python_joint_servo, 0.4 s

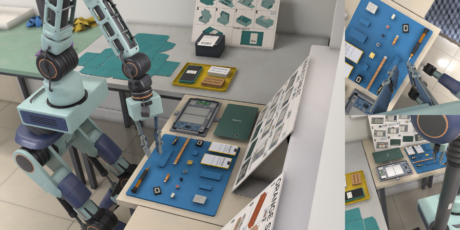R joints 3 16 -9 131 -9 24 41, 411 -102 842, 14 -14 -98, -70 -72 0, 26. Torso joints 283. Base. Camera 889 -959 1642, -35 75 -57, 93 37 -8
arm.servo_j([0.044, 0.285, -0.154, 2.294, -0.163, 0.410, 0.724])
arm.gripper.move(0.026)
torso.move(0.283)
base.move(0.000, 0.000, 0.000)

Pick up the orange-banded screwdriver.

arm.servo_j([0.114, 0.375, -0.211, 2.161, 0.018, 0.568, 0.904])
